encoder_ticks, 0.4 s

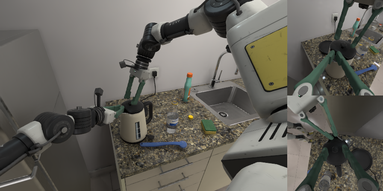R joints -33 147 24 73 -30 56 58, 655 -392 247, 3 38 -93, 100 -7 1, 50. L joints 97 -10 -88 59 -20 -9 -101, 658 -327 214, 39 -82 -42, -91 -42 -1, 4. Torso joints 521. Camera 150 -55 636, 66 -54 -52, -64 -77 0
1677,3715,2316,2881,1710,2681,2708,50,3157,1933,1042,2723,1817,1944,900,4,521

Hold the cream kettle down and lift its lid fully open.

1650,3716,2331,2875,1705,2664,2705,50,3151,1924,1035,2697,1806,1956,900,7,519
